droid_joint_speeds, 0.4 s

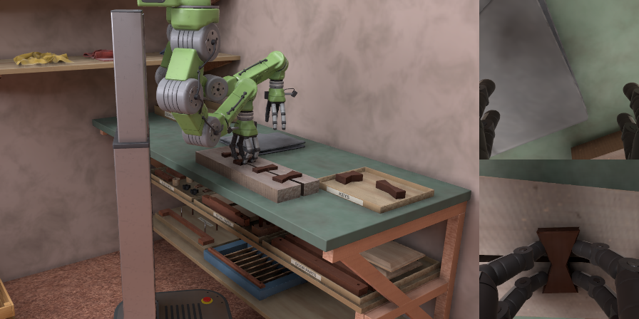R joints -53 -31 61 82 121 147 52, 279 61 880, 0 0 -100, -52 85 0, 25, tips 18 -20 147, 18 21 146, -18 21 146, -18 -20 147. L joints 20 -20 82 50 60 -148 130, 460 337 948, 0 0 -100, 0 -100 0, 126, tips 18 74 147, 18 -74 147, -18 -74 147, -18 74 147. Torso joints 735. Base. Camera -53 -1697 1425, 17 94 -29, 99 -17 1

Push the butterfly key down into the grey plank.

[-0.01, -0.06, 0.15, -0.04, -0.10, 0.12, -0.09, 0.76, 0.000, -0.019, 0.004, 0.000, 0.024, 0.006, 0.000, 0.024, 0.006, 0.000, -0.025, 0.006, 0.00, -0.01, 0.01, 0.01, 0.00, 0.00, 0.00, 0.00, 0.000, 0.000, 0.000, 0.000, 0.000, 0.000, 0.000, 0.000, 0.000, 0.000, 0.000, 0.000, 0.000, 0.000, 0.000, 0.000]
